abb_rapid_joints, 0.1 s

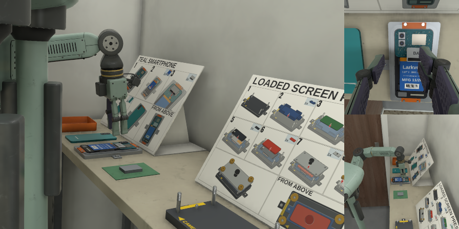R joints -24 103 74 108 78 94 -20, 632 -265 71, 10 -11 -99, -92 -40 -5, 53. Torso joints 570. Base. Camera -461 -249 333, 97 -16 -19, -15 -99 8
MoveAbsJ [-24.1,103.0,74.4,108.1,77.9,93.8,-20.1], vmax, fine, tool0;
g_MoveTo 52.6;
Set_torso [570.3];
Set_base [0.0,0.0,0.0];

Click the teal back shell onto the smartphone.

MoveAbsJ [-30.3,99.8,72.2,109.9,83.4,90.0,-15.2], vmax, fine, tool0;
g_MoveTo 83.7;
Set_torso [571.3];
Set_base [-0.2,-0.1,0.0];
